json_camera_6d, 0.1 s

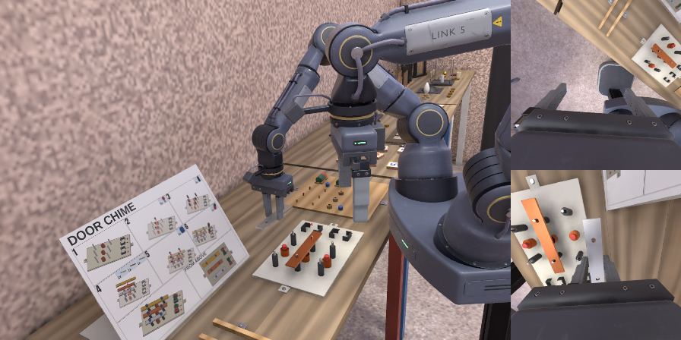R 54 124 1148, 9 92 38, -81 -16 57, 27. L 152 40 640, 9 92 38, 2 -38 92, 110. Base. Camera 651, -9 -92 -38
{"right": {"position": [0.054, 0.124, 1.148], "rotation": [-0.587, 0.354, -0.728, -0.805, -0.160, 0.571], "gripper": 0.027}, "left": {"position": [0.152, 0.040, 0.640], "rotation": [-0.996, 0.076, 0.055, 0.021, -0.381, 0.924], "gripper": 0.110}, "base": [0.000, 0.000, 0.000]}

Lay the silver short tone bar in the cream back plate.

{"right": {"position": [0.092, 0.135, 1.111], "rotation": [-0.561, 0.360, -0.745, -0.823, -0.142, 0.551], "gripper": 0.000}, "left": {"position": [0.152, 0.040, 0.640], "rotation": [-0.996, 0.077, 0.055, 0.022, -0.380, 0.925], "gripper": 0.110}, "base": [0.000, 0.000, 0.000]}
